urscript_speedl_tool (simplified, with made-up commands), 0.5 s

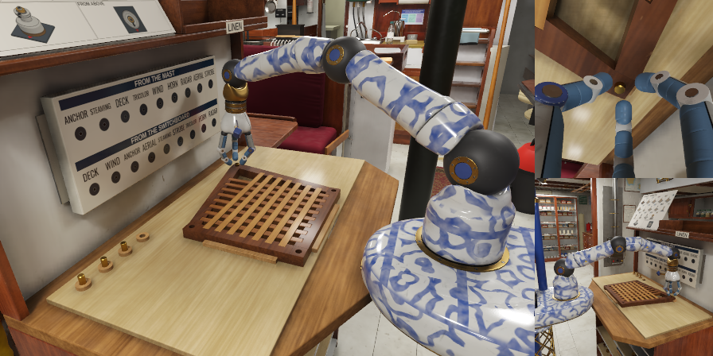R -105 425 1030, -6 100 2, -92 -7 38, 26, tips 0 -21 147, 18 11 147, -18 10 147. Base. Camera 487, -1 43 90, 100 2 0

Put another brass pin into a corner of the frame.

speedl(in_tool([0.217, 0.009, -0.045, 0.00, 0.00, 0.00]), a=5)
rq_move(208)
set_thumb([0.000, 0.000, 0.000])
set_index([0.000, 0.000, 0.000])
set_middle([0.000, 0.000, 0.000])
set_base([0.000, 0.000, 0.000])
